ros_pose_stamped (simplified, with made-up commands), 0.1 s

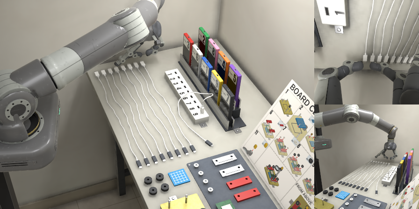R 454 591 63, -11 9 -99, -94 -32 7, 15, tips 0 -20 158, 30 125 157, 0 18 160, -30 122 159. Base. Camera 361 -1024 1251, 7 74 -67, 100 -9 1
pose: {position: {x: 0.4542, y: 0.5909, z: 0.0626}, orientation: {x: -0.809, y: 0.584, z: 0.071, w: 0.005}}
gripper: {position: 0.0148}
thumb: {thumb_x: 0.0000, thumb_y: -0.0203, thumb_z: 0.1575}
index: {index_x: 0.0303, index_y: 0.1248, index_z: 0.1570}
middle: {middle_x: 0.0000, middle_y: 0.0178, middle_z: 0.1598}
ring: {ring_x: -0.0303, ring_y: 0.1223, ring_z: 0.1591}
base: {forward: 0.0000, left: 0.0000, turn_left: 0.000}

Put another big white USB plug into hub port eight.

pose: {position: {x: 0.4532, y: 0.5937, z: 0.0554}, orientation: {x: -0.794, y: 0.600, z: 0.102, w: 0.009}}
thumb: {thumb_x: 0.0000, thumb_y: -0.0200, thumb_z: 0.1575}
index: {index_x: 0.0303, index_y: 0.1248, index_z: 0.1571}
middle: {middle_x: 0.0000, middle_y: 0.0185, middle_z: 0.1599}
ring: {ring_x: -0.0303, ring_y: 0.1270, ring_z: 0.1542}
base: {forward: -0.0001, left: 0.0000, turn_left: 0.000}
